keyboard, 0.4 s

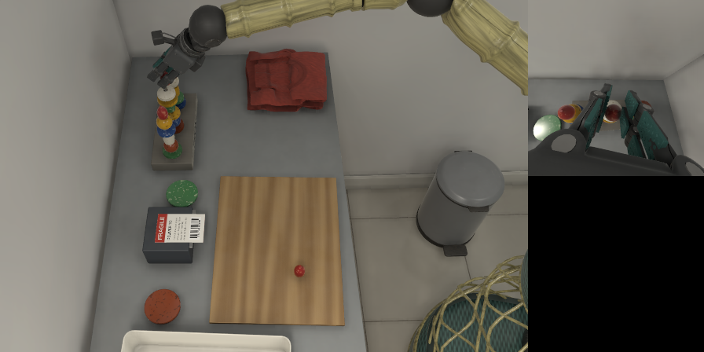R -259 982 942, -59 79 17, 28 0 96, 25. Base. Camera 1234, -1 84 55, 100 1 0

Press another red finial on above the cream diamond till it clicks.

> a6 r2 w5 x8
